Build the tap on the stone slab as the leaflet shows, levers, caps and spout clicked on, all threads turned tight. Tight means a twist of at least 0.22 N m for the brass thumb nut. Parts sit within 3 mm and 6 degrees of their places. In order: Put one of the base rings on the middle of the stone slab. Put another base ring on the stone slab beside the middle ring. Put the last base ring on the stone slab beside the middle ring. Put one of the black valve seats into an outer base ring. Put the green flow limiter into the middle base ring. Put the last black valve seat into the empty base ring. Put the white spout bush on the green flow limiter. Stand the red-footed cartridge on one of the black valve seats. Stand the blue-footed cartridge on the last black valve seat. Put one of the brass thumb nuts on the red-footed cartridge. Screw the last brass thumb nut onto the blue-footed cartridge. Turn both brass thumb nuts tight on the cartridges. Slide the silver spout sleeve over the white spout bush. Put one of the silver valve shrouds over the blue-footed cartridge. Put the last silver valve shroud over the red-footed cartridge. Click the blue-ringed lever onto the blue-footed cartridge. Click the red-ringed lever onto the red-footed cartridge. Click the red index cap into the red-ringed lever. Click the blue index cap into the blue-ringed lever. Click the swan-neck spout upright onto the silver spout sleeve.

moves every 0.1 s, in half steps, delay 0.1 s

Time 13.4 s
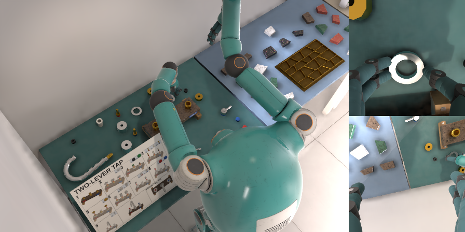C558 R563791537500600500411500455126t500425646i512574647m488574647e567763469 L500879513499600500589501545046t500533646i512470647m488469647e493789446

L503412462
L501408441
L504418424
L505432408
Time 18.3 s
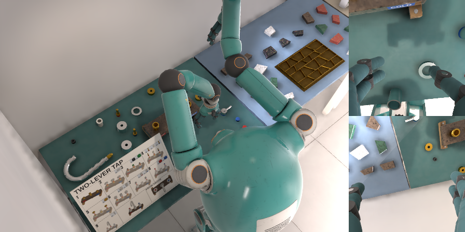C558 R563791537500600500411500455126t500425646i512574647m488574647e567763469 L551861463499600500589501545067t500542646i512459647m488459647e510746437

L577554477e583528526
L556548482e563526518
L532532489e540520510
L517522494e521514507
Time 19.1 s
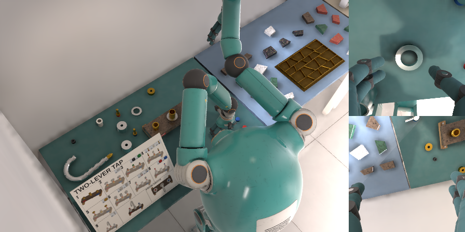C558 R563791537500600500411500455126t500425646i512574647m488574647e567763469 L566872459499600500589500545067t500542646i512459647m488459647e526753442

hold
L502518504t500496500i500504500m500504500
L504534507t500495500i500505500m500505500
L504542507t500495500i500505500m500505500
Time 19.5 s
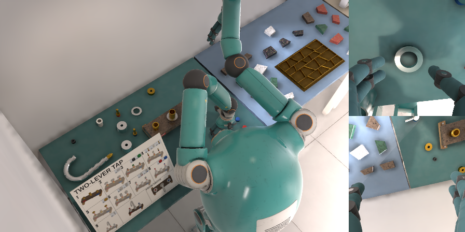C558 R563791537500600500411500455126t500425646i512574647m488574647e567763469 L566876459499600500589501545061t500540646i512461647m488461647e527756444

L504538504t500499500i500501500m500501500
L503528500t500495499i500504499m500504499
L500518500500500500500t500498500i500502500m500502500
Lt500494499i500505499m500505499
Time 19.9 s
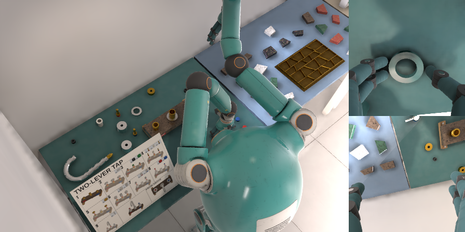C558 R563791537500600500411500455126t500425646i512574647m488574647e567763469 L567882460500600500589500545054t500536645i512464646m488465646e530761445

Lt500501500i500501500m500501500
hold
Li500500501m500499501
Lt500497501i500504501m500503501
Lt500496501m500504501
Lt500495500i500505500m500505500
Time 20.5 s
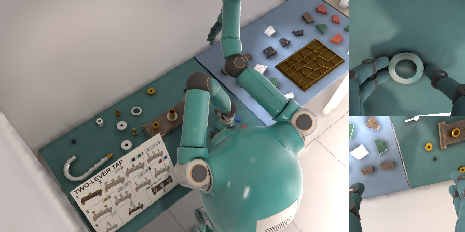C558 R563791537500600500411500455126t500425646i512574647m488574647e567763469 L567882460499600500589501545052t500535646i512466647m488467647e530761445

Lt500495500i500505500m500505500
Lt500498500i500505500m500506500
Lt500497499i500502499m500502499
Lt500493498i500504499m500504499
Lt500489498i500506499m500506499
L497502500t500489498i500507499m500507499
L490488507i500508499m500508499
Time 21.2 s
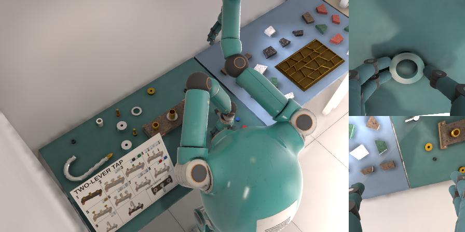C558 R563791537500600500411500455126t500425646i512574647m488574647e567763469 L567882460499600500589501545046t500533645i512469646m488469646e529761446

L478470518t500490498
L461452532
L445440547
L432436557
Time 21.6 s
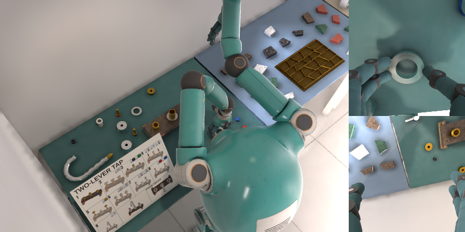C558 R564791537500600500411499455126t500425646i512574647m488574647e567763469 L560874465499600500589501545046t500532645i512469647m488470647e517756444

L424438563e422482481
L420442567
L418448569
L417456570
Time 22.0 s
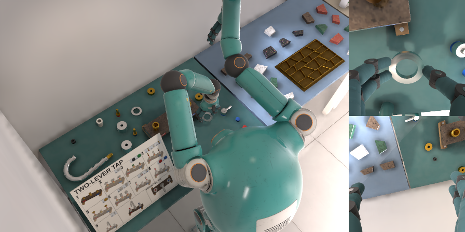C558 R563791537500600500411499455126t500425646i512574647m488574647e567763469 L543861479500600500589501545046t500532645i512469647m488470647e500754440

L418466569
L428484558
L446502545
L470514526
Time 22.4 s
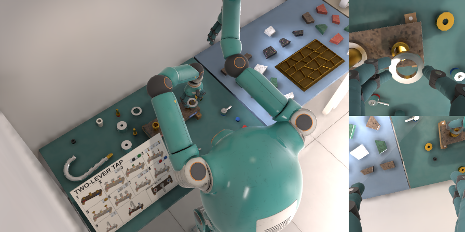C558 R563791537500600500411500455126t500425646i512574647m488574647e567763469 L526855493500600499589501545046t500532645i512469647m488470647e492760439

L488518513
L496512504
hold
hold
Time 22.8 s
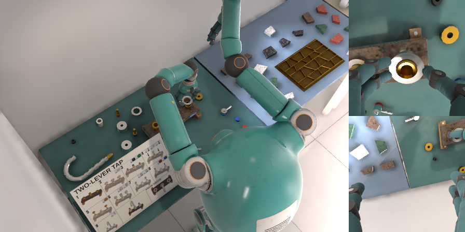C558 R563791537500600500411500455126t500425646i512574647m488574647e567763469 L523858495499600499589501545046t500532645i512469647m488470647e492762440

L505502491
L508504486
L505502489
L504502493
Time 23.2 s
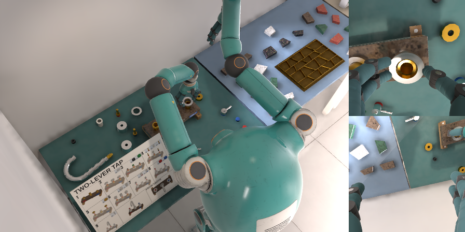C558 R563791537500600500411500455126t500425646i512574647m488574647e567763469 L524859493499600499589501545046t500532645i512469647m488470647e491761439

L501508499e507498501
L500516500
L500524500
L500532500
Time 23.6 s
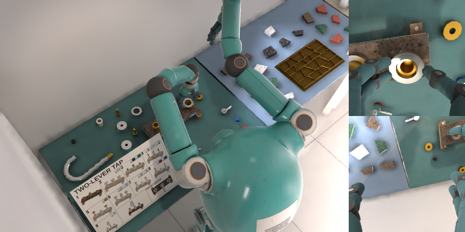C558 R563791537500600500411500455126t500425646i512574647m488574647e567763469 L524861493499600500589501545046t500532645i512469647m488470647e493762440

L500530500
L500526500
L500514500
hold
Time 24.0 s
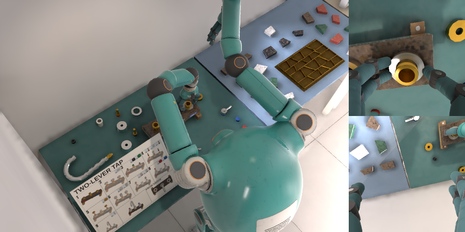C558 R563791537500600500411500455126t500425646i512574647m488574647e567763469 L524867493499600499589501545046t500532645i512469647m488470647e493765442

hold
Rt500504500i500496500m500496500 Lt500493499i500506499m500506499
Rt500512500i500488500m500488500 Lt500498500i500502500m500502500
R500500500500498500500 L500500500500498500500t500501500i500499500m500499500
Rt500510499i500490499m500490499 Lt500502500i500498500m500498500
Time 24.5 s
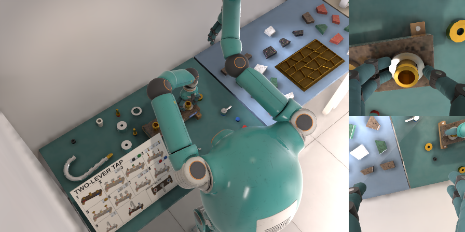C558 R563791537500600500411500455115t500433646i512565647m488565647e567763469 L524867493499600499589501545047t500533646i512469647m488469647e493765442

Rt500507499i500489499m500489499 L500498500t500503500i500496500m500496500
R497504500t500506500i500489500m500489500 L497492500t500504500i500495500m500495500
R489520497500502500500t500506500i500488500m500488500e491502489 L483484509t500508500i500492500m500491500
R477544495t500506500i500487500m500487500e483504481 L464480521t500506500
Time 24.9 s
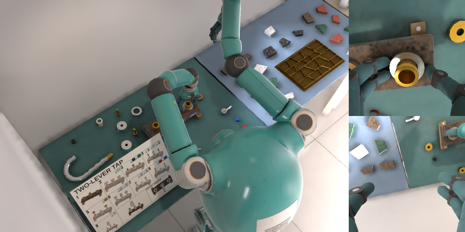C558 R563792537500600500411500455093t500442645i512552646m488552646e566763468 L523866493499600499589501546055t500537645i512464647m488465647e492765441

R460570490t500508500i500488500m500488500e474510470 L434484534t500504500
R446594487t500508500i500488500m500488500e467528468 L405490542
R439606486t500509500i500488500m500488500e465546470 L389496538501502499500
R439616486t500509500i500488500m500488500e468558475 L380504527
